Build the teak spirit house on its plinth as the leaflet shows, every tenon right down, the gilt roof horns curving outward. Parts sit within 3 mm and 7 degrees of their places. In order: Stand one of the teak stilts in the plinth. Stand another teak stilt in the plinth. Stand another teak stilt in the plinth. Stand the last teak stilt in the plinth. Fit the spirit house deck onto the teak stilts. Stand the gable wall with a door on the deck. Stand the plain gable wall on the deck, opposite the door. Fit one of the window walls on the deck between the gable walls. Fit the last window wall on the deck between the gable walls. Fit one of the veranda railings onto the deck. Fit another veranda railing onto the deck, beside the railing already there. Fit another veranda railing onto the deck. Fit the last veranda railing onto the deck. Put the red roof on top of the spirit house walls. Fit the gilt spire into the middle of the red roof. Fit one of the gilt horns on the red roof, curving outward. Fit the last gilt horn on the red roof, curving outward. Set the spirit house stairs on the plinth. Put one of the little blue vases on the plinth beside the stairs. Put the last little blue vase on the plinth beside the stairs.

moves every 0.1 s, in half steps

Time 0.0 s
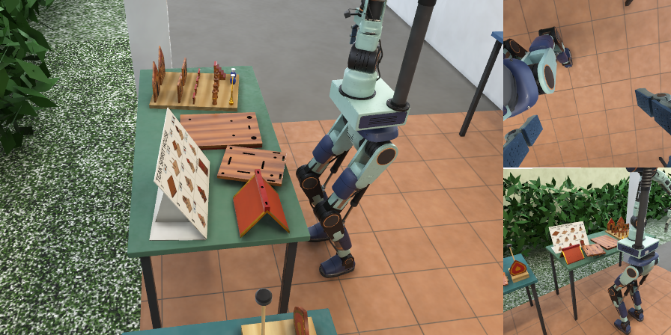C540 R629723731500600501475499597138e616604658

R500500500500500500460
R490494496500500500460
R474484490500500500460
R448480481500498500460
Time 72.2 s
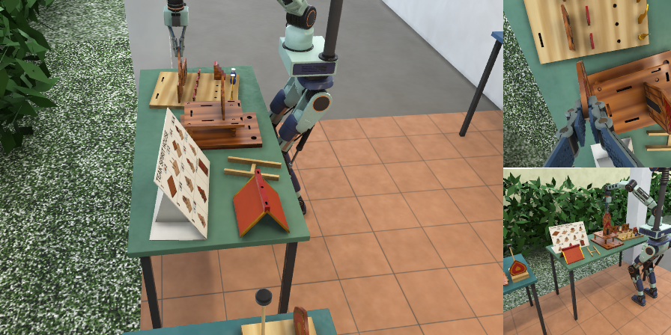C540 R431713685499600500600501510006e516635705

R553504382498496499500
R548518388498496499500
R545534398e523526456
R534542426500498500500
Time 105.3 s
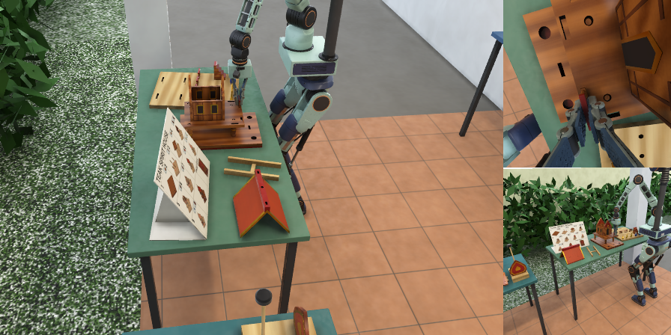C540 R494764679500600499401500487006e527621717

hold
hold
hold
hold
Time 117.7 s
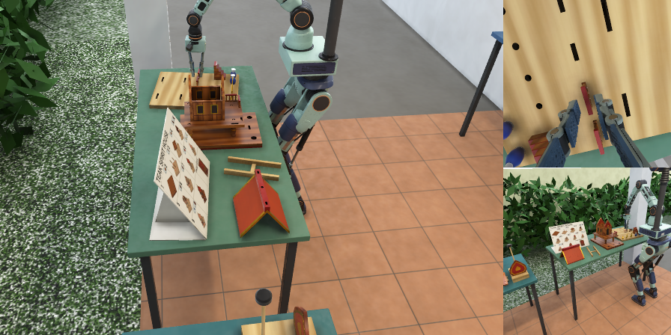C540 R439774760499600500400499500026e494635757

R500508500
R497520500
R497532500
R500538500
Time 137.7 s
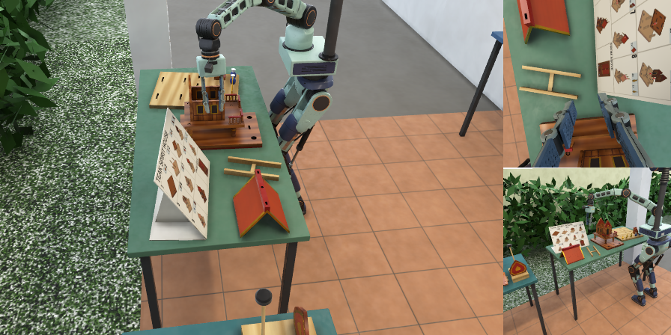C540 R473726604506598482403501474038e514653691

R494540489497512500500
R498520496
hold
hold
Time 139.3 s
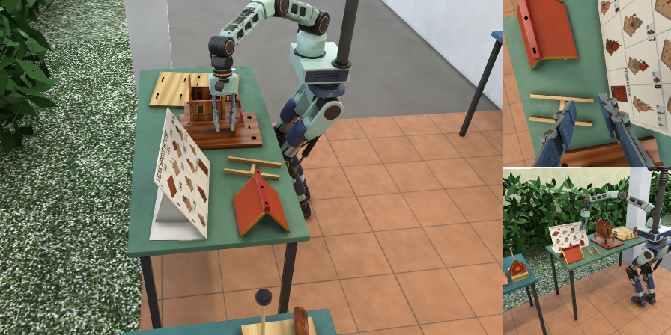C540 R485733582504598479402501482038e526654673

B483534499
B482536500
B482537500
B482538500
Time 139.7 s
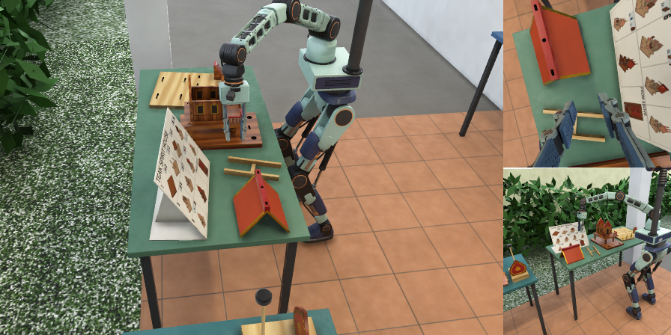C540 R495733567504598479402501483038e536655659

B482538500
B482537500
B482535500
B483534500
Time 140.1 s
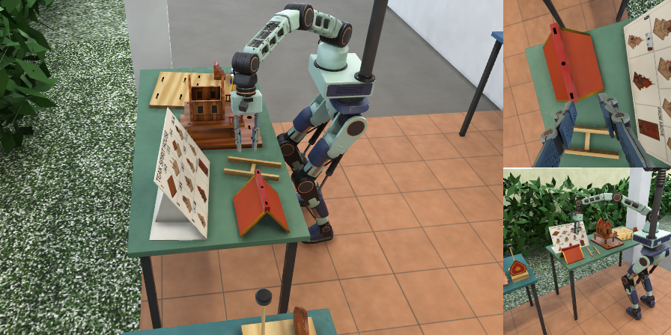C540 R505733553504598479402501483038e547655644

B484533500
B485530499
B487527499
B488524500
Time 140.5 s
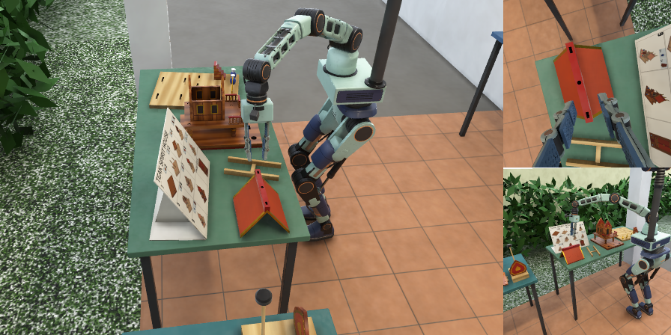C540 R513733541504598479401501483038e555655631

R499500502 B489522500
B491518500
B494514500
B496509500
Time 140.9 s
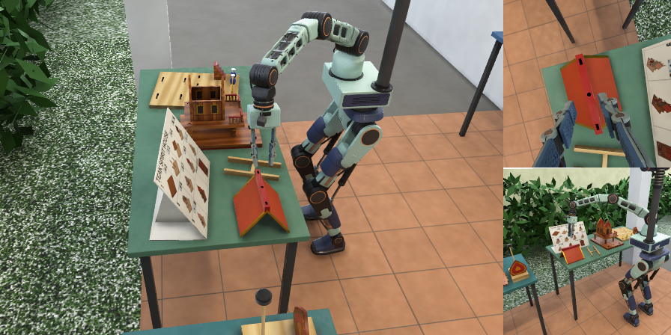C540 R518733535504598479402501483038e560654624

B497505500
hold
hold
hold
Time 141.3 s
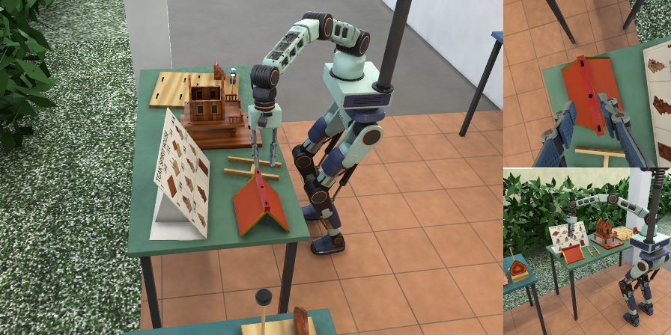C540 R519733534504598479401501483038e561654623

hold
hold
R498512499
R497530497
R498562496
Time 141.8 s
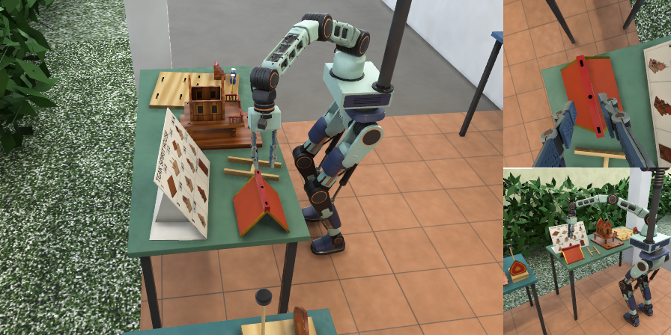C540 R518736533504598479402501483038e561656622

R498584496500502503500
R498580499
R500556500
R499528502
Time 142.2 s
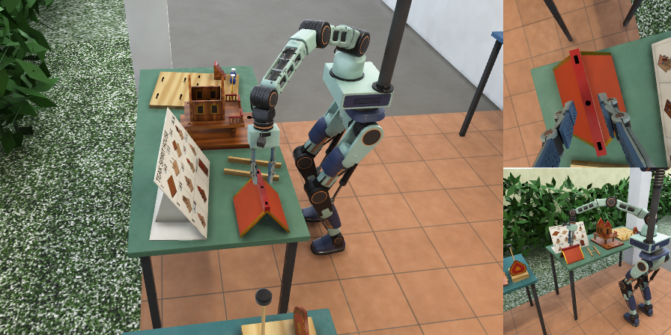C540 R518751533503598479401500484038e560661620

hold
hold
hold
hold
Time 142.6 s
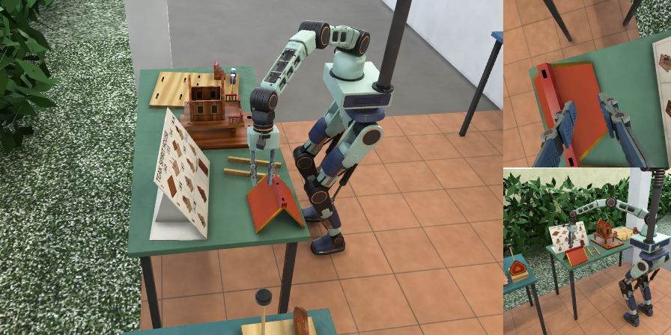C540 R518753533503598479401500484038e559661620

R501478498
R507454501503500500500
R536438513516498503500
R561446524530496505500
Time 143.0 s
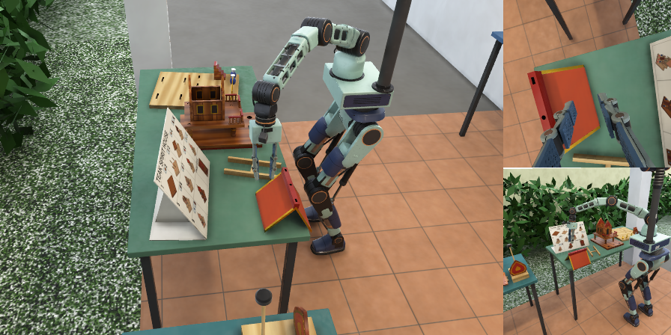C540 R521744534502599484401500483038e562658620

R562490523530496505500
R548544518520496504500
R525566511510498501500
R507554504
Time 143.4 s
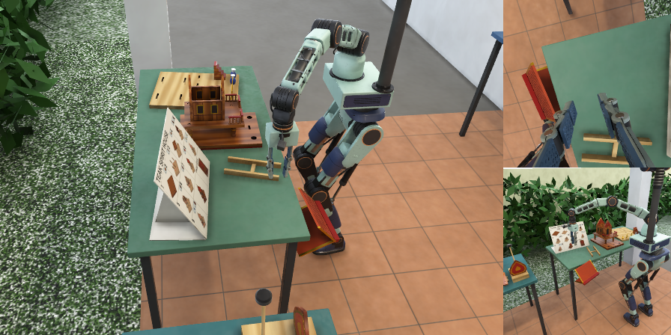C540 R532749538500600499402499480038e569658615

R499530502
hold
R502500501
hold
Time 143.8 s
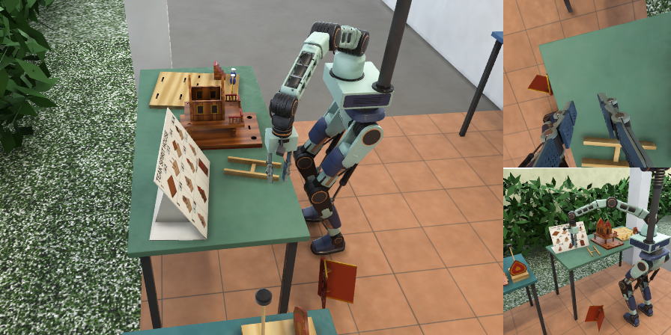C540 R532753538500600499402500481038e568660615

hold
hold
hold
hold
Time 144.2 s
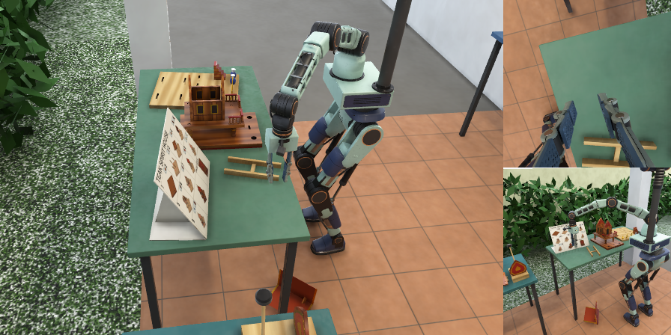C540 R532753538500600499402500481038e568660615

hold
hold
hold
hold
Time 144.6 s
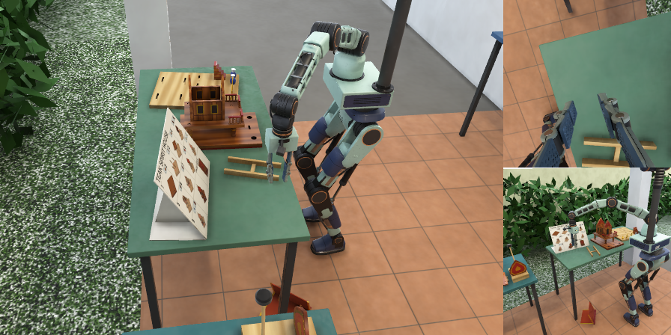C540 R532753538500600499402500481038e568660615

hold
hold
hold
B500501500
B499503500
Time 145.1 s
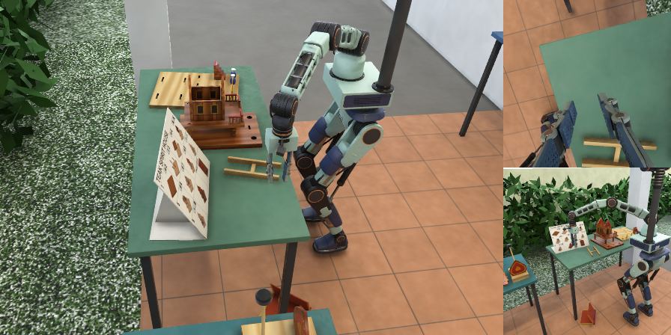C540 R532753538500600499402500481038e568660615

B498506500
B497509500
B496512500
B495515500
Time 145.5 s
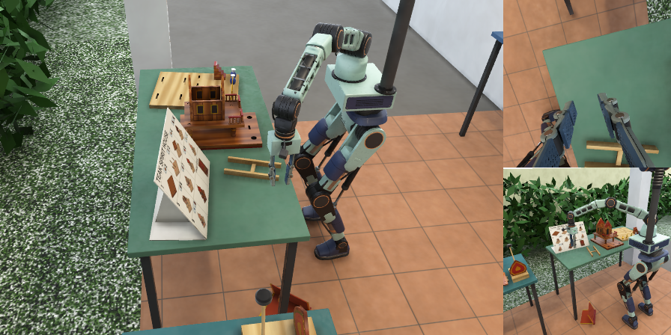C540 R534753534500600499402500481038e570660611

B494517500
B493519500
B492521500
B492523500
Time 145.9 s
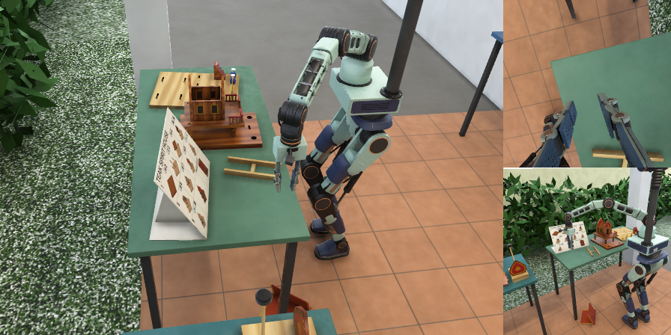C540 R538753526500600499402500481038e575660604

B491526500
B490528500
B490530500
B490531500
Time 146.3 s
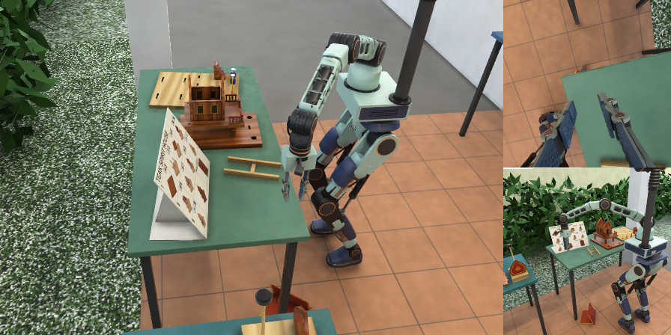C540 R544753515500600499402500481038e581660592

B489532500
B488534500
B487536500
B487536500
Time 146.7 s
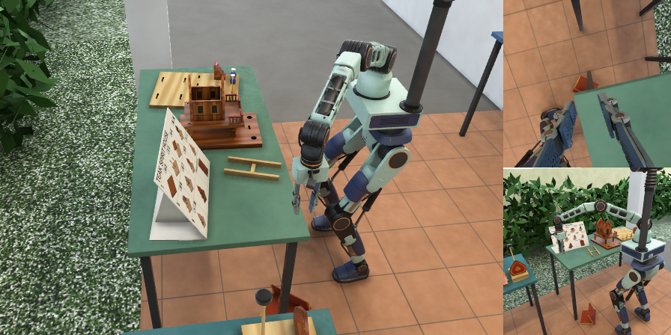C540 R552753500500600499402500481038e588660578

B487537500
B487538500
B487539500
B486539500
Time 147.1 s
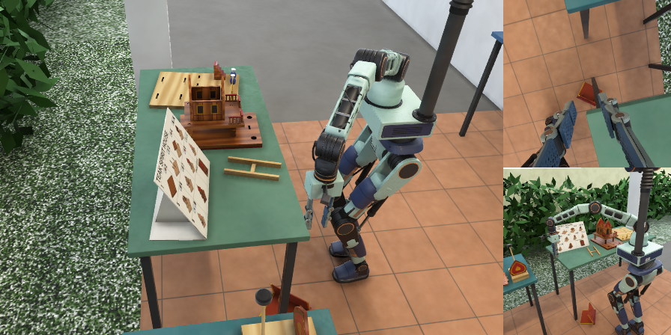C540 R559753486500600499402500481038e596660563

B486539501
B486540500
B487539500
B487538500
